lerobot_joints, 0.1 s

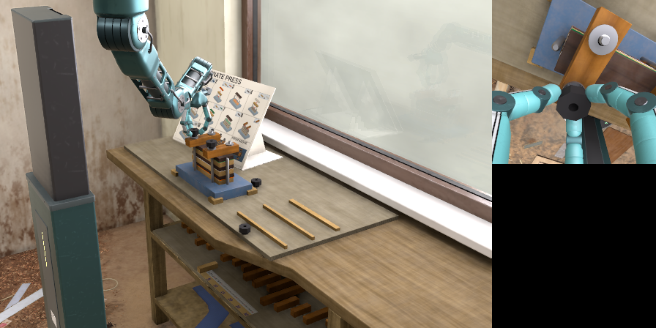R joints -41 37 69 28 -78 136, 455 394 199, -1 0 -100, -7 -100 1, 31, tips 0 -25 151, 20 11 152, -20 12 152. Torso joints 788. Base. Camera -487 -1534 926, 48 80 -37, 86 -51 0
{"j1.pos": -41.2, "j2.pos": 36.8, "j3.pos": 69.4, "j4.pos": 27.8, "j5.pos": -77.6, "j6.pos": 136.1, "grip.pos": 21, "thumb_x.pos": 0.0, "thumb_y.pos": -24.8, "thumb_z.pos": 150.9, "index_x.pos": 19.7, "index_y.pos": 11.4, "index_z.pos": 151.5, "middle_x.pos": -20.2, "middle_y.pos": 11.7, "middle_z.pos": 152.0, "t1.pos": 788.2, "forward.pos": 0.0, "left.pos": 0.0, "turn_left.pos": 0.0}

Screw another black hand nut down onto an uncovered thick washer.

{"j1.pos": -44.2, "j2.pos": 33.3, "j3.pos": 76.1, "j4.pos": 11.3, "j5.pos": -70.7, "j6.pos": 163.6, "grip.pos": 11, "thumb_x.pos": 0.0, "thumb_y.pos": -17.8, "thumb_z.pos": 148.9, "index_x.pos": 8.7, "index_y.pos": 5.4, "index_z.pos": 146.5, "middle_x.pos": -8.2, "middle_y.pos": 4.7, "middle_z.pos": 147.0, "t1.pos": 788.4, "forward.pos": 0.0, "left.pos": 0.0, "turn_left.pos": 0.0}
